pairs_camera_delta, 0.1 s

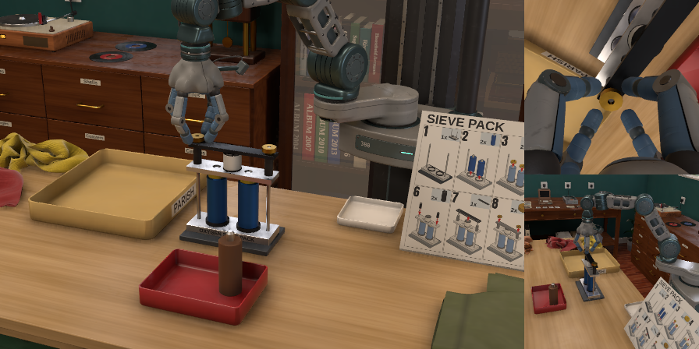R -136 -88 1595, -2 92 39, -52 32 -79, 41, tips 0 -30 157, 30 0 157, 0 31 157, -30 0 157. Base. Camera 777, 1 -92 -39

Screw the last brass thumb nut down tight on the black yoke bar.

position x=+0 y=+0 z=+0 rotation rx=+0.3 ry=-25.2 rz=-10.8 grip=-1 thumb thumb_x=+0 thumb_y=+0 thumb_z=+0 index index_x=+0 index_y=+0 index_z=+0 middle middle_x=+0 middle_y=+0 middle_z=+0 ring ring_x=+0 ring_y=+0 ring_z=+0 | base forward=+0 left=+0 turn_left=+0.0
